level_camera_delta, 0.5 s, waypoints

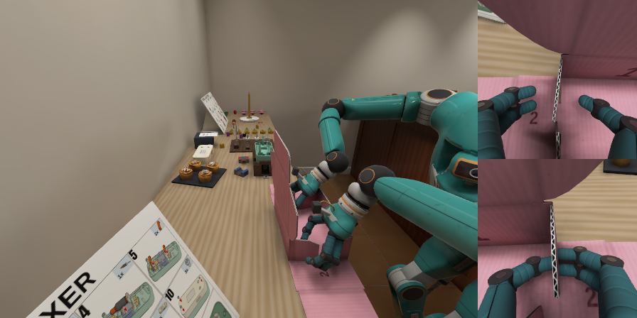R 145 466 643, -73 69 -2, -3 1 100, 0, tips 0 -8 128, 12 6 130, -12 7 129. L 163 437 408, -54 84 1, 1 -1 100, 59, tips 0 39 138, 12 -38 138, -12 -38 138. Base. Camera 479, -1 40 92, 100 3 0

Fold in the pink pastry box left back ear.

R501504500501501501500t500511493i500489494m500492496 L534452479511479498501t500500500i500500500m500500500 B500500500
